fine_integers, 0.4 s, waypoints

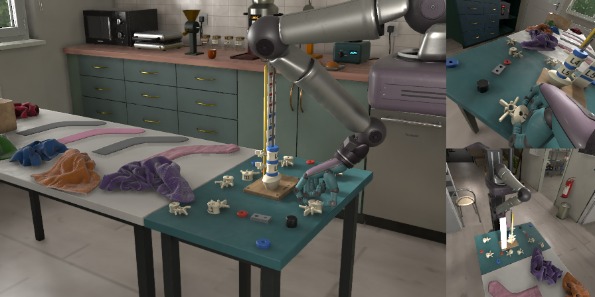R 291 -12 9, -3 34 -94, 100 5 -2, 18, tips 18 23 107, 17 69 108, 7 44 67, -9 40 59, -21 39 53. Base. Camera -64 1127 561, 45 -83 -32, -88 -47 -1
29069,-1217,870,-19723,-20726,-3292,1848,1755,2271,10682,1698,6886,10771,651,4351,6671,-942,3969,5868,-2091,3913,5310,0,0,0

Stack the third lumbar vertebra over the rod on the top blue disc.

29818,-1099,1775,-20229,-20336,-3381,354,1761,3115,10416,1805,5997,10425,652,4403,6300,-992,4116,5648,-2055,4007,5205,-6,0,0
